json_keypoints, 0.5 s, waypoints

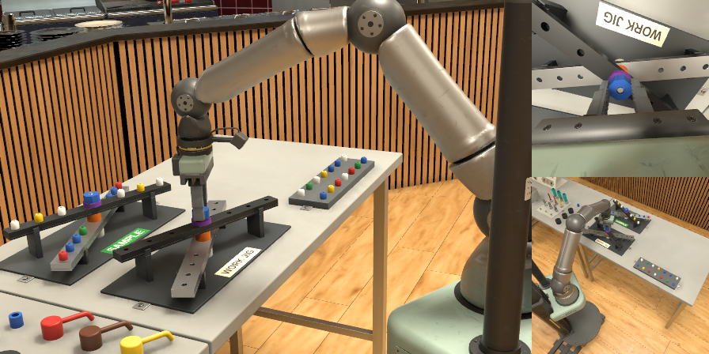R 507 324 902, 0 0 -100, -77 64 0, 31. Base. Camera -646 965 1422, 78 -54 -33, -58 -81 -4
{"arm": {"points": [507.3, 324.3, 1021.6, 526.2, 308.2, 901.6, 487.4, 340.5, 901.7]}, "base": [0.0, 0.0, 0.000]}

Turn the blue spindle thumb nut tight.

{"arm": {"points": [507.1, 324.3, 1022.9, 505.3, 314.6, 902.8, 508.3, 334.4, 902.9]}, "base": [-0.2, -0.1, 0.000]}
